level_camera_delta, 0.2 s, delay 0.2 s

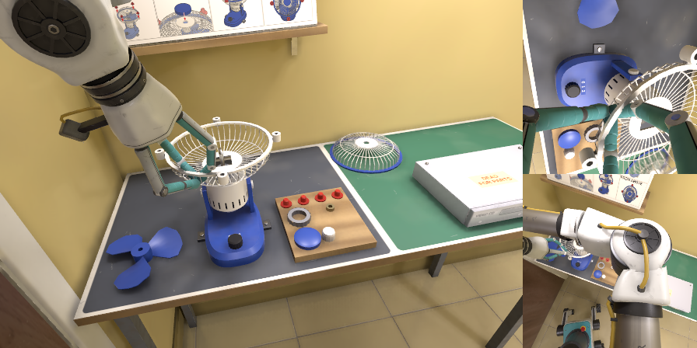R -125 271 388, 13 90 42, 29 -44 85, 0, tips 0 -7 196, 3 1 199, -3 3 198. Base. Camera 454, -4 57 82, 100 8 0

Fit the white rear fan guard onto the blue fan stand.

R500514501500500500594t500544474i443467451m554467454 B500500500
